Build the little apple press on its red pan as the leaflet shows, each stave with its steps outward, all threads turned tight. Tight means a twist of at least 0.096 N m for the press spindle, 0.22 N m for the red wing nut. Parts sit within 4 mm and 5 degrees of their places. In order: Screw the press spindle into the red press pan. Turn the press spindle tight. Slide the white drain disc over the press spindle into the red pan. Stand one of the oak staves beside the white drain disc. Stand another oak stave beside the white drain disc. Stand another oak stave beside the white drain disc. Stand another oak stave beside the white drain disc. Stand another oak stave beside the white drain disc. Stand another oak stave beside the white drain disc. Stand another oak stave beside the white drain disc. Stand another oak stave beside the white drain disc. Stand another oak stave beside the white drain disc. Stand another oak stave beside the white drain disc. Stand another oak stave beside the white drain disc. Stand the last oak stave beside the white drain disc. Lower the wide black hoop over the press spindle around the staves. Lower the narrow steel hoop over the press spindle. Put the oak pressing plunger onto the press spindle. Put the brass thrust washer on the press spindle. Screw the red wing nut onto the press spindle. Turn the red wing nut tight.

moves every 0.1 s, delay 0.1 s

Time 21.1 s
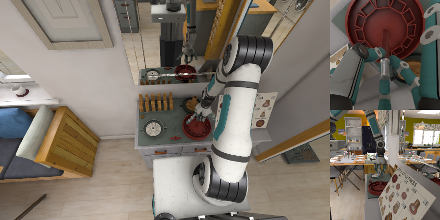C556 R556711378500600499511501599010t500487645i595469643m508511646r492510645l407470643e548556334

R500498501500552500500
R500498501500552500500
R500498501501552500500
R500498501501552500500
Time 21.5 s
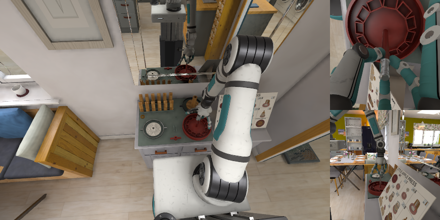C556 R556711378500600499579500562010t500487645i595469643m508511646r492510645l411471645e548556334

R500498501500552500500
R500498501500551500500
R500498501501551500500t500520486m488484487
R500498500501552500500
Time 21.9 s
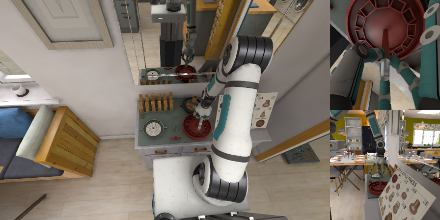C556 R556711378500600499599500488010t500488645i595469643m508511646r492510645l411471645e548556334

R500498500500552500500
R500498501500552500500
R501498500500552500500
R501498500501551500500
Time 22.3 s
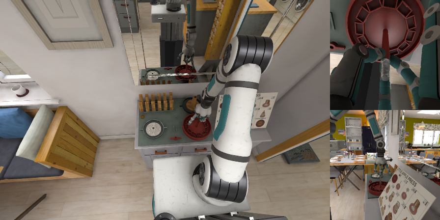C556 R555711378500600499560500420010t500488645i595469643m508511646r492510645l411471645e548557334

R500498500501551500500
R500498500500538500500
R501498500500517500500
hold
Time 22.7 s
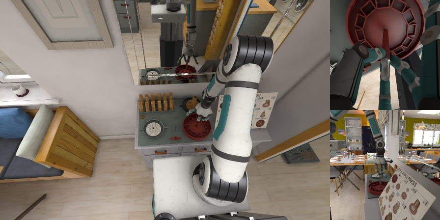C556 R555711378499600500502500400010t500488645i595469643m509511646r492510645l411471645e548556334

hold
R501498500500497500500t500514491i503499498m491488491r509489492
R501498500500491500500t500504498i501500499m497496498r503497498
R501498500501473500500t500499500i501500500m501500500r500501500
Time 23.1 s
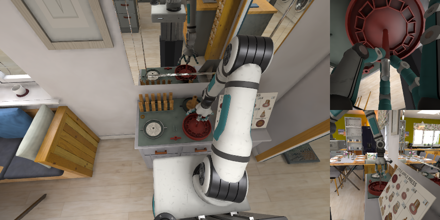C556 R556711378500600499504499400010t500487645i595469643m508511646r492510646l411471645e548557334

R501498500501456500500m501500500
R501499499500449500500t500499499i502499499m501500499r500500499
R500500499500447500500r501500499
R500500499500447500500t500496500i503499498m502503499r499503499l496499498
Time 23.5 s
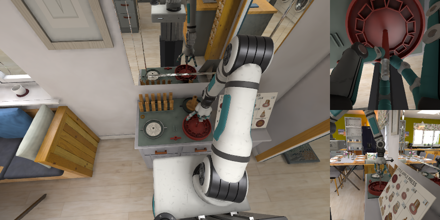C556 R556711378500600500563500423015t500486645i595469643m510513646r490512646l411471645e548556334

R501499499500448500500m503503500
R501499499500448500500m502503500r499503499
R500499499500448500500i506498496r499502501l493498497
R500499499500448501500t500499501l487495492
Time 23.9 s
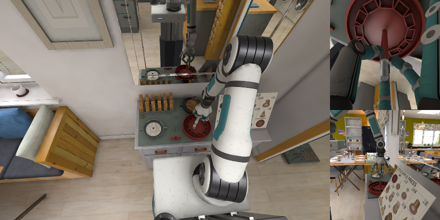C556 R556711378500600500600500492021t500482645i596469643m512516646r489515645l407470643e548556334

R501499499500448501500t500498501i510497493m500501501l486495490
R501499499500449500500i506498495l488496491
R500500499500448500500i510497492
R500500499500448500500l495498496
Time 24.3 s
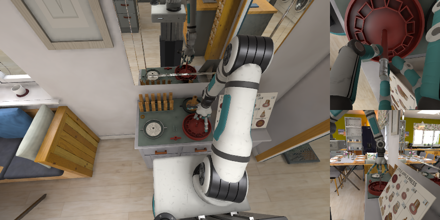C556 R556711378500600500576500565024t500480646i603467638m512517647r488516646l392465633e548556334

R500499499500448500500i508497493l497499497
R500499499500448500500i506498495
R500499499500448501500l498499499
R500499499500448501500
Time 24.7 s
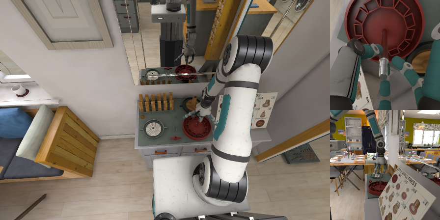C556 R555711378500600500506500600024t500480646i611464631m512517647r488516646l388464630e548556334

R501499499501448500500
R501499499501448500500
R500499499500448500500
R500499499500448500500
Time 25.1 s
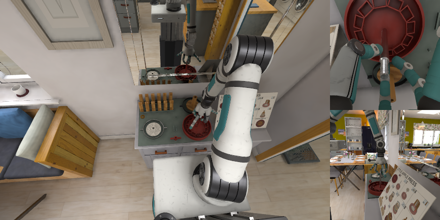C556 R556711378500600500433500574024t500480646i613464629m512517647r488516646l387463629e548556334

R500500499500449500500
R501500499500449500500
R501499498500448500500
R501499498501448500500
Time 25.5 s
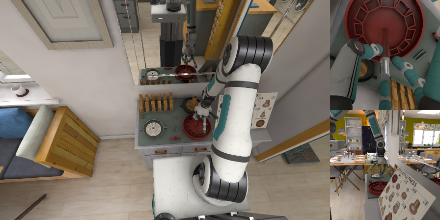C556 R556711378500600499400500504024t500480646i613464629m512517647r488516646l387463629e548556334

R500499499501448500500
R500499499500448500500
R500499499500448500500
R501499499500448500500
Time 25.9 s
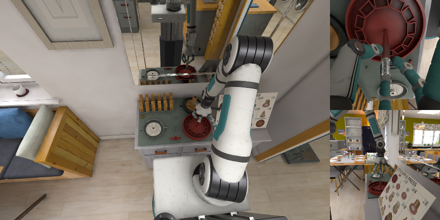C556 R555711378500600500428500431024t500480646i613464629m512517647r488516646l387463629e548556334

R501499499500462500500
R500499499500484500500
hold
hold
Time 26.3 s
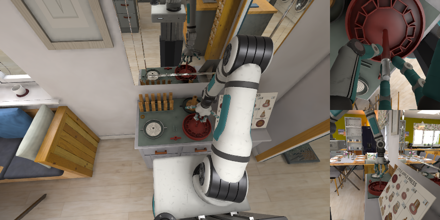C556 R555711378500600499465500406024t500480646i613464629m512517647r488516646l387463629e548556334

Rm500499500
R501500499501502500500t500503501m498496500r502497500
R501500499501504500500t500504501m497495500r503496500
R501499499500505501500t500505500m496495500r503496500
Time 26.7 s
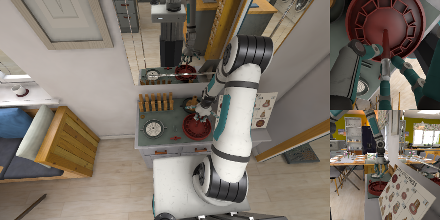C556 R556711378500600500462500408019t500482647i613464629m511514647r490514647l387463629e548556334

R501499499500509501500t500506500m496495500r503496500
R500499499500525500500t500503498m498498498r501498499
R500499499500542500500t500507495i496501503m495494495r504494496l504502504
R500500500500550500500t500512492i494502505m492491492r506491493l506502505
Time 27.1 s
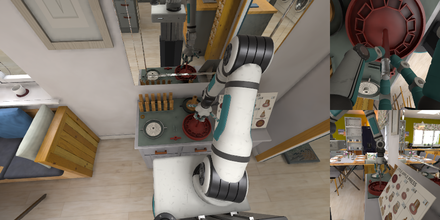C556 R555711378499600500430500428013t500486646i612464630m510512647r492511646l388463630e548556334

R500499499500552500500t500514492i494502505m491489492r507491493l506502505
R500498499500552500500t500520487i494502505m487485488r510486490l506502505
R500499499500551500500t500521486i494502505m486484487r510485489l506502505
R500499499500551500500i494502504l506502505
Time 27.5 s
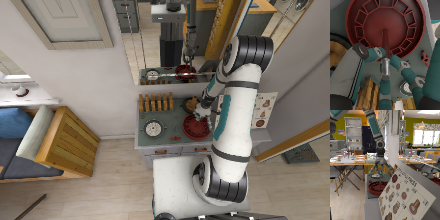C556 R555711378500600500400500499010t500487645i604466636m509511646r493510645l395466636e548556334

R500498499500552500500i494502504m487485487r509486489l506502504
R500498500500552500500i493502504m487485488l506502504
R500498500500552500500t500520486i493502504
R500498500500552500500i493502504r509487490l505502503
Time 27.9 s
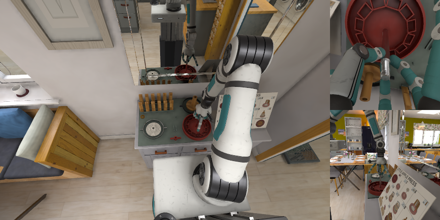C556 R556711378500600500429500571010t500487645i596469641m509510646r493510645l402468641e548556334

R499498500500551501500i494502503
R499498500500551501500i495502503
R500498500500552500500r510487490l503501501
R500498500500552500500
